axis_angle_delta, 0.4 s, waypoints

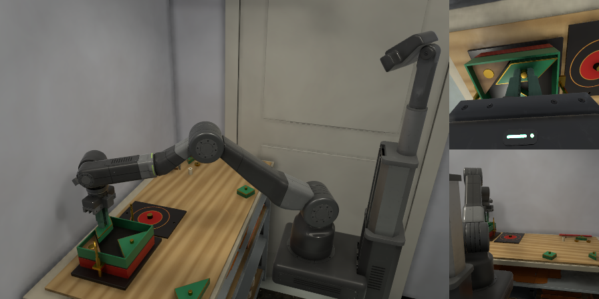R 739 234 129, 0 0 -100, -3 -100 0, 11. Base. Camera 19 1073 896, 29 -85 -43, -95 -32 0

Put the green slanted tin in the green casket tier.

position: 0.0 0.1 -1.0; gripper: 0.0
base: 0.0 0.0 0.0
